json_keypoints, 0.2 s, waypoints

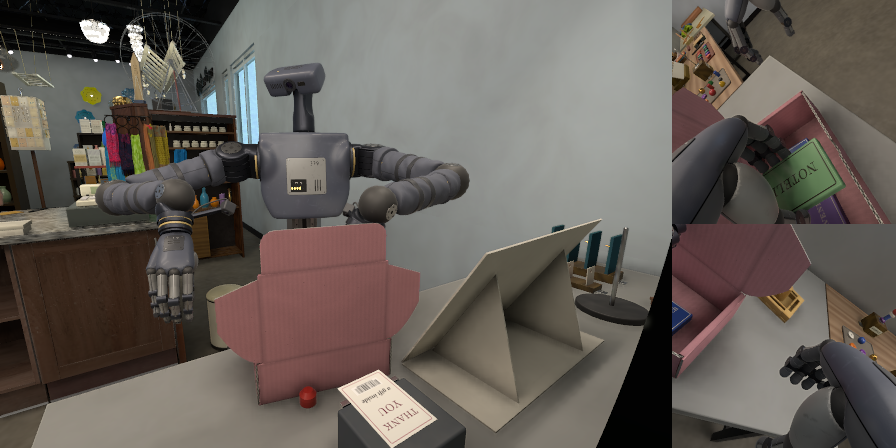R 544 -262 982, 0 0 -100, 99 15 0, 67, tips 15 5 124, 21 87 125, 4 88 125, -12 88 121, -27 90 109. L 567 -3 971, 0 0 -100, -18 98 0, 54, tips 15 -9 124, 21 -77 125, 4 -77 125, -12 -77 121, -28 -73 109. Base. Camera 1146 -72 1262, -96 15 -21, 16 99 0
{"right": {"points": [543.5, -261.6, 1102.4, 500.6, -268.3, 982.4, 586.6, -255.0, 982.5], "thumb": [15.2, 5.5, 124.3], "index": [21.1, 87.4, 125.1], "middle": [3.7, 87.6, 125.3], "ring": [-12.3, 88.0, 121.5], "little": [-27.2, 90.3, 108.8]}, "left": {"points": [567.1, -3.3, 1091.4, 560.3, 33.2, 971.5, 573.5, -39.1, 971.3], "thumb": [15.0, -8.5, 124.2], "index": [21.3, -77.0, 125.2], "middle": [3.7, -77.1, 125.0], "ring": [-11.9, -76.7, 121.2], "little": [-27.8, -73.3, 109.3]}, "base": [0.0, 0.0, 0.000]}

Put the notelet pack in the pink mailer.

{"right": {"points": [543.2, -261.1, 1102.7, 500.0, -267.8, 982.6, 586.5, -254.4, 982.7], "thumb": [15.3, 5.6, 124.3], "index": [21.1, 87.0, 125.1], "middle": [3.7, 88.3, 125.3], "ring": [-12.2, 88.2, 121.5], "little": [-27.1, 90.5, 108.8]}, "left": {"points": [573.7, -23.3, 1091.5, 569.2, 5.0, 971.3, 578.5, -53.1, 971.7], "thumb": [14.4, -21.8, 123.3], "index": [21.2, -69.6, 124.2], "middle": [3.8, -72.9, 124.1], "ring": [-11.7, -74.1, 120.8], "little": [-27.7, -73.1, 109.3]}}
